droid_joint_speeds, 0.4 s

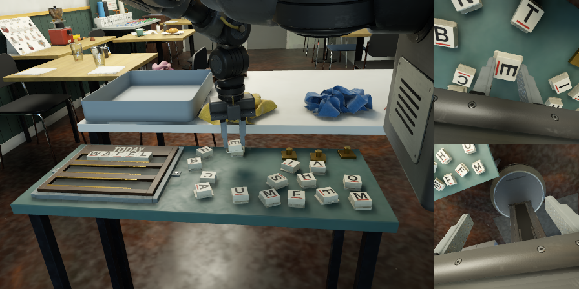R joints 122 -6 -85 118 -75 28 -140, 315 42 330, 0 0 -100, 0 -100 0, 110. L joints 97 56 -123 98 -62 1 -31, 487 444 72, 1 -3 -100, 33 -94 3, 33. Torso joints 693. Base. Camera -294 274 437, 87 24 -42, 25 -97 -5

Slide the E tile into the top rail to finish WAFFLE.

[0.00, 0.00, 0.00, 0.00, 0.00, 0.00, 0.00, 0.00, -0.06, 0.48, 0.10, -0.43, 0.05, 0.10, 0.95, 0.79, 0.001, 0.000, 0.000, 0.000]
